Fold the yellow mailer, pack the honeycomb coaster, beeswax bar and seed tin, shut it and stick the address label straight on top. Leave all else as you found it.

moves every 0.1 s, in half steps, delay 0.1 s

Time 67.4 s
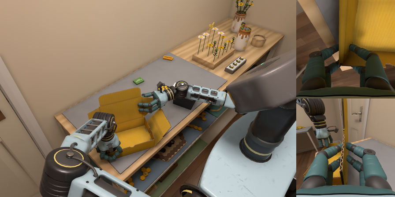C543 R490672424409511460461508592000t518494629i519506629m481507630r481495631e610662415 L459698376500600500592500539016t519514630i519482630m481494627r481506628e452608308

Lt500486495i500520493m500512495r500487494
Lt500486494i500521492m500513494r500486493
Lt500485494i500523491m500514493r500485492
Li500524489m500515491r500484491
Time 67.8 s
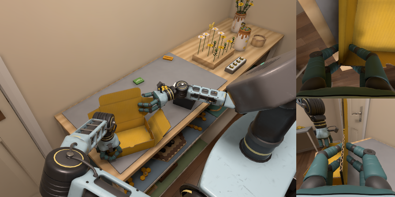C543 R490672424409511460461508592000t519494629i519506629m481507630r481495631e610662415 L458698376500600500592500540014t519513629i519482630m481495627r481506628e452608308

Lt500485493i500525489m500516491r500483490
L496502500501500498500t500484493i500526488m500517490r500482490
L496500500503500492500t500483492i500527487m500518489r500481489
L494498499507500485500i500528487r500480488
L494498499508498479500t500482491i500529486m500519488r500479487
L494498499508498479500t500481491i500530485m500520487r500478487
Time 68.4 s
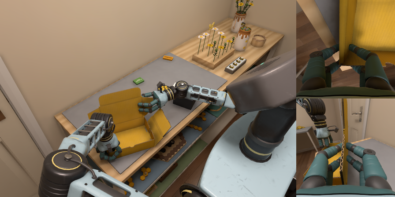C543 R490672424409511460461508592000t519494629i519506629m481507630r481495631e610662415 L458698376504600502592495539014t519513629i519483630m481495627r481505628e451609307

L497500501503500492500t500480490i500530484m500521486r500477486
L499502502496500507500t500479489m500522485r500476485
L502506501492500516500t500478488i500530483m500523484r500476483
L502508501492500521500t500477487i500531482m500524483r500475482
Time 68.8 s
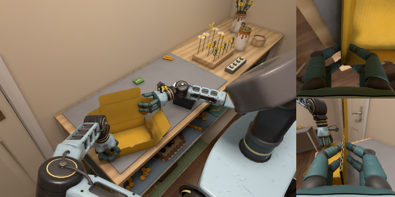C543 R490672424409512460461508592000t519494629i519506629m481507630r481495631e610662415 L458698376510599504591489539013t519513630i519484629m481495627r481505628e450611305

L502510501491500522500i500533481m500525482r500474482
L502510501490500520500t500477487i500534480m500526481r500473481
L500510500495498508500i500536478m500527480r500472480
L498508499500498496500t500477487i500537476m500528479r500472478
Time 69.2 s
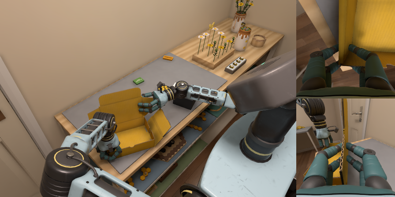C543 R490672424409511460461507592000t519494629i519506629m481507630r481495631e610662415 L458699376498600500592502539012t519512628i519483630m481495627r481505628e452608309

L497508498i500539475m500528478r500471478
Lt500477487i500539474m500529477r500470477
L498508499499500497500i500539473m500530476r500469475
Rt500526483i500463470r500541462 L500506500r500468473
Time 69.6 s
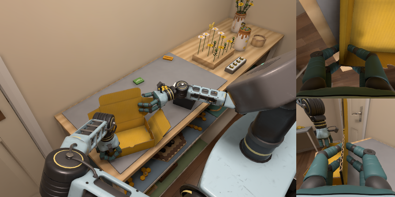C543 R490672424409512460461507592000t519494629i519506629m481507630r481495631e610662415 L458699376499600501592500540007t519508627i519485629m481495627r481505628e452609308

Li500536475m500531475r500466472
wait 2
R499508497t500514493i500479488m500477486r500525485
R499506497t499500500i500499500m500499500r500499500 Lt500482490r500466471
Rt500498500i500502500m500502500r500498500
R499504497t500496500i500504500m500504500r500496500
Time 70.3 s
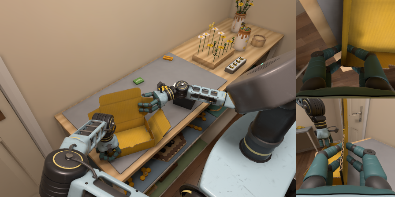C543 R490672424409512460461508592000t519493630i519507630m481508630r481494631e610662415 L458699376500600501592500540002t519506626i519487628m481495627r481505628e452609308

Rt500490500i500511500m500510500r500487499
R506496501t500479500i500521500m500520500r500479499
R536496511502502501500t500485501i500516501m500517501r500483500e527500491
R569498522505504503500m500509500r500490500e549510474 Lm500531474r500466470
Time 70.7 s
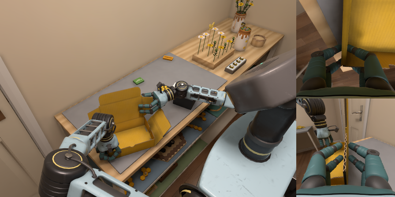C543 R490673424409512460461508592020t519481630i519517630m481518631r481483631e610662415 L458699376500600501592500540002t519506626i519488628m481495627r481505628e452609308

R594500530506506506500e562520456
R601500535506508506500e564522450
R599502531501508503500e559518450
R592502522496508500500e551518449
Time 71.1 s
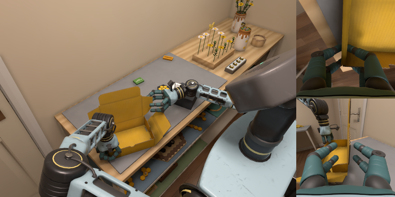C543 R504672429408511463464505593037t519473631i519527631m481527631r481473631e620664409 L458699376500600501592500540002t519506626i519488628m481495627r481504628e452609308

R580506505479508492500e548512452
R567510490463510484500e552496462
R559512478452512479500 Lt500482490r500466469
R552512473448512477500
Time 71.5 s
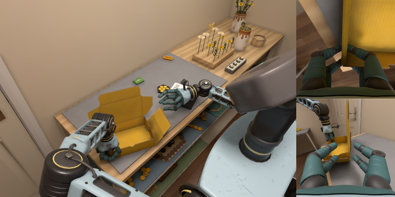C543 R519673431406512468470515594038t519473631i519527631m481527631r481473631e630666401 L458699376500600501592500540002t519506626i519488628m481495627r481504628e452609308

R548516471448512477500
R545518474447510476500
R538524477448510474500
R533528478448510474500
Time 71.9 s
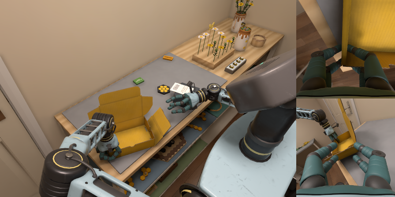C543 R528676427406515471481548586038t519473631i519527631m481527631r481473631e641660397 L458699376500600501592500540002t519506627i519488628m481495627r481504627e452609308

R524534480449512476500
R519538481449512476500
R513544482449512476500 Lt500483491r500465468
R511548483449512476500
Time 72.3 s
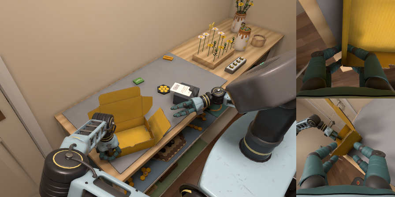C543 R533682423406521472496575566038t519473631i519527631m481527631r481473631e646655396 L458699376500600501592500540002t519506627i519488628m481495627r481504627e452609308

R507550485449512476500
R507550485447512476500
R505550484448512474500e495486520
R506548487451510477500e493488522
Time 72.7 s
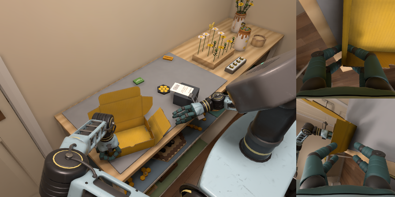C543 R534691420408525471513591539038t519473631i519527631m481527631r481473631e646653397 L458699376500600501592500540002t519507627i519488628m481495627r481504627e452609308

R504532490467506484500
R503516495
hold
hold
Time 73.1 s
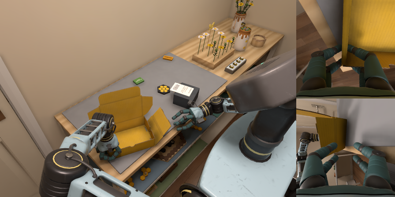C543 R535697419409528469524596516038t519473631i519527631m481527631r481473631e645652400 L458699376500600501592500540002t519507627i519488628m481495627r481504627e452609308

Lr500465467
hold
hold
R498498499
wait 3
R478490493504500490500t500498500i500502500m500502500r500498500
R455480486506500483500
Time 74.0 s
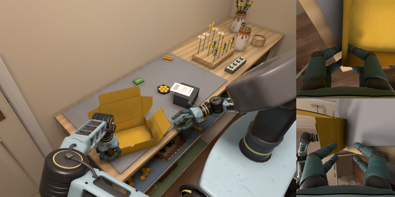C543 R534697418409528469524596516038t519473631i519527631m481527631r481473631e645652400 L458699376500600501592500540002t519507627i519488628m481495627r481504627e452609308

R438472483508500476500 Lr500465466
R438470483508502476500t500499500
R441468482507502481500i500501500
R443470481
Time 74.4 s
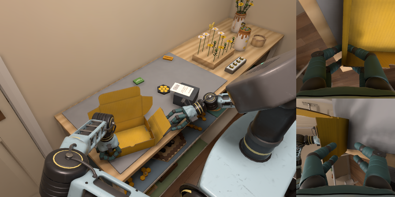C543 R525694416413540471535591520041t519471631i519528631m481528631r481471631e641645409 L458699376500600501592500540002t519507627i519488628m481495627r481504627e452609308

R441478477
R438486475501500503500
R435490472500500507500
R436492470503500507500
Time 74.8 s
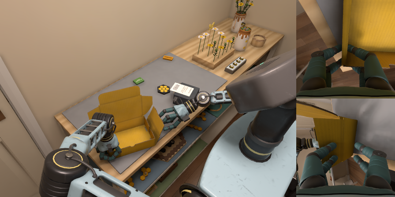C543 R514690412415544472539590521042t519471631i519529631m481529631r481471631e634646415 L458699376500600501592500540002t519507627i519488628m481495627r481504627e452609308

R443490467512500496500
R452490468522502483500 Lt500483492i500535476r500465465
R466492474529504473500
R478496482530508467500m500501500r500497501
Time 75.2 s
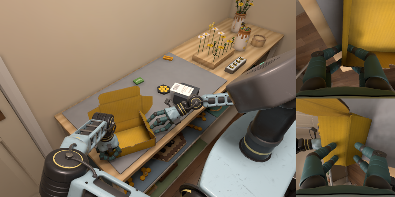C543 R504689407416547474541587526042t519471631i519529631m481529631r481473630e626651417 L458699376500600501592500540002t519507627i519488628m481495627r481504627e452609308

R486502489529510461500r500496501
R488504493527512460500
R490508494528512459500r500497501
R489508495528512459500t500501500i500499500m500499500r500500501
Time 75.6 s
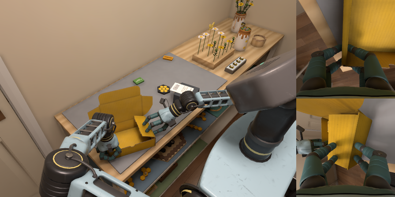C543 R501689405427567488559571538042t519471631i519529631m481529631r481471631e617654419 L458699376500600501592500540002t519507628i519488628m481495627r481504627e452609308

R490512494525512459500t500500501
R490514496525512459500t500500501i500500501m500500501r500501500
R493516496525514459500t500504499i500493499m500494499r500507498
R495518497524514458500t500506498i500491498m500492498r500509498
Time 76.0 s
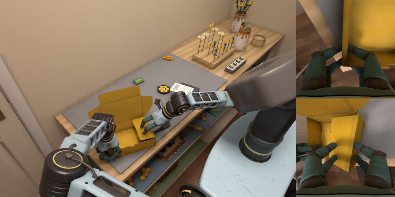C543 R499691404445583504576549542042t519471632i519529631m481529631r481470631e603657420 L458699376500600501592500540002t519507628i519488628m481495627r481504627e452609308

R497518498522514457500m500492498
R498520499520514456500m500494499
R498524499517514457500i500495499e412480494
R500524500516514458500e417466500
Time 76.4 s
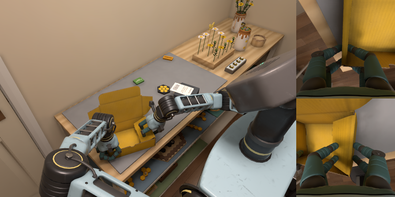C543 R499693404468592520589522540031t519477630i519524630m481524630r481474630e587658419 L458699376500600501592500540002t519507628i519488628m481495627r481504627e452609308

R502520504509510470500e443464505
R505512503t500501500i500496499m500496499r500504500e472474506
R508508503500500493500t500502500i500495499m500495499r500505499e493482507
R511506502500500496500t500506499i500490498m500491498r500509498e500488507
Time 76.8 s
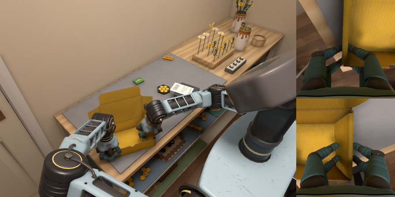C543 R499696405487595529594503535029t519477630i519522630m481523630r481477629e576652420 L458699376500600501592499540002t519507628i519488628m481495627r481504627e452609308

R510506504t500507499i500489498m500490498r500511498e501492506
R508504503t500507498i500489497m500489497r500513497
R506504501t500505499i500490497m500490497r500513497
R506504501t500504499i500490497m500490497r500513496
